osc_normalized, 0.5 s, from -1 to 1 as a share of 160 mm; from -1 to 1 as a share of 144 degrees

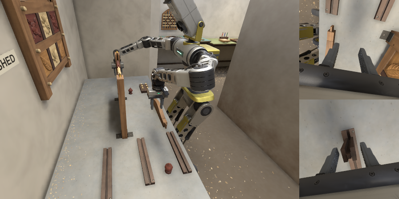R 501 -516 108, 0 -17 -99, -100 0 0, 50. L 299 205 181, 0 -1 -100, 100 0 0, 46. Base. Camera 509 930 695, -19 -83 -53, -98 21 3

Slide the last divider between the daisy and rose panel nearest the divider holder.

[0.000, 0.000, -0.002, -0.003, -0.002, 0.000, 1.00, 0.000, 0.000, 0.000, 0.000, 0.000, 0.000, 0.17, 0.000, 0.000, 0.000]
